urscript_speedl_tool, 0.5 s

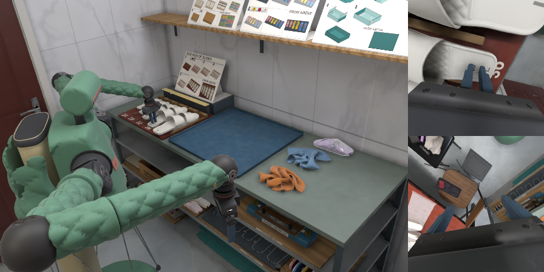R 10 769 796, 0 100 0, -23 0 97, 110. L -410 1000 2030, 5 100 5, -73 7 -68, 14. Base. Camera 1043, -4 49 87, 100 8 0

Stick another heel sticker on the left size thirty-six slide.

speedl(in_tool([0.000, -0.001, 0.000, 0.00, 0.00, 0.00]), a=5) # right
rq_move(0) # right
speedl(in_tool([-0.001, 0.002, -0.007, 0.01, 0.00, 0.00]), a=5) # left
rq_move(213) # left
set_base([0.000, 0.000, 0.000])
